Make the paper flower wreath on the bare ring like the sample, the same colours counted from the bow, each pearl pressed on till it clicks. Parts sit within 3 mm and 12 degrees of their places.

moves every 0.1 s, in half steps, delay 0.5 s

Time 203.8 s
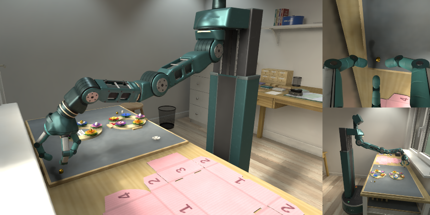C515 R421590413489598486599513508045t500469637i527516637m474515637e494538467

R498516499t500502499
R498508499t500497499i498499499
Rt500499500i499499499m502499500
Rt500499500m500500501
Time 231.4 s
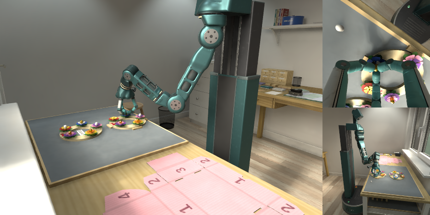C515 R452594546499600500559501419008t500488635i511506635m490506635e518572526

R500498500
Rt500509494i488493490m512493490
R500502500t500503498i496497497m504497497
R500506500t500499500i501500500m499500500
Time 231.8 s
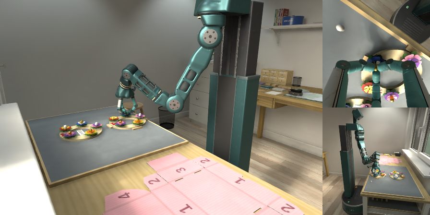C515 R452593546500600500559500419007t500488635i511506635m490506636e517572526

Rt500498500
Rt500498500i502501500m498501500
Rt500497500i503501500m497501500
R500498500t500494500i505503500m494503500
R500496500t500489501i510506501m490506501
R499490502t500485502i513508501m487508501
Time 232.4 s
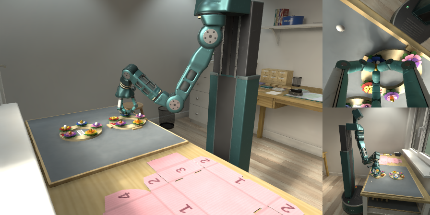C515 R452593546500600500559500419008t500488635i511506636m490506636e518572526

R497482510
R491476522500502500500
R480480550500504500500t500498500
R472492577500506500500t500500499
